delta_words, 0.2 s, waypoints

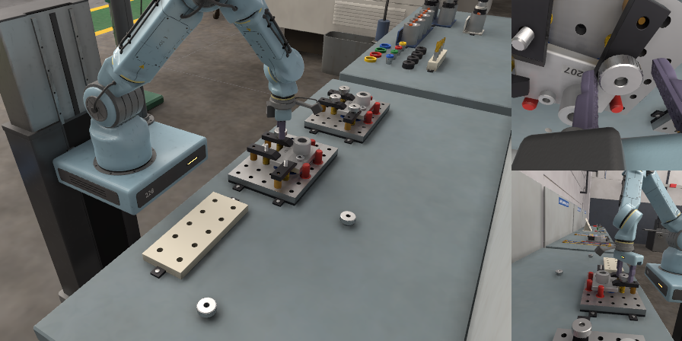R 74 575 1041, 1 100 0, -5 0 100, 48. Base. Camera 667, 0 56 83, 100 0 0

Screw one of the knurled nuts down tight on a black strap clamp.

R right 1 away 2 ccw 4
